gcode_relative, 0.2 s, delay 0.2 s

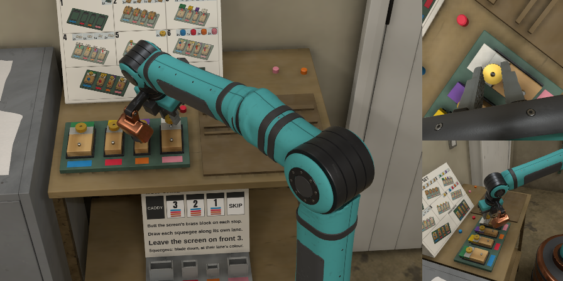R 650 110 67, 19 -30 -94, -86 -52 0, 24. Camera -591 485 1211, 68 -26 -69, -37 -93 -1

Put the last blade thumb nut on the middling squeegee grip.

G91 G1 X0.3 Y0.2 Z-5.4 A0.0 B0.0 C0.0 S0.4
